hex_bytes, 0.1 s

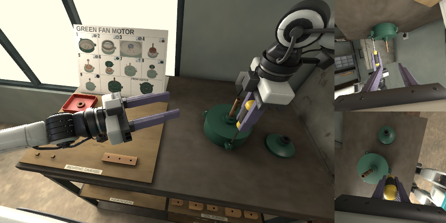R 216 358 274, 0 100 0, -15 0 -99, 29. L 7 310 297, 93 6 35, -35 0 94, 60. Base. Head 12 49. Camera 535, 0 75 66, 100 0 0

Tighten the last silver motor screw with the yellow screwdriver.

7FF8007E47FD80269AFFF80080080080080080088A800800800800800
